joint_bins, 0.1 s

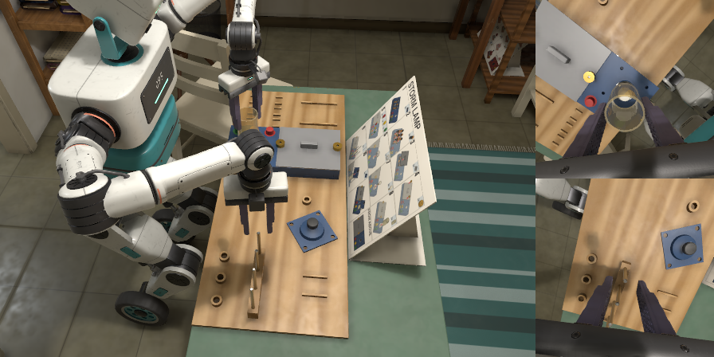R joints 131 50 -125 100 -65 85 117, 454 -283 156, 0 0 -100, 97 25 0, 41. L joints 123 22 -100 108 121 -84 43, 357 43 179, 0 0 -100, -63 -78 0, 58. Torso joints 254. Base. Camera 604 -866 1049, -13 63 -77, 98 19 -2

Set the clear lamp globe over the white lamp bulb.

128 128 128 128 128 128 128 82 125 128 126 130 124 131 129 105 128 128 128 128
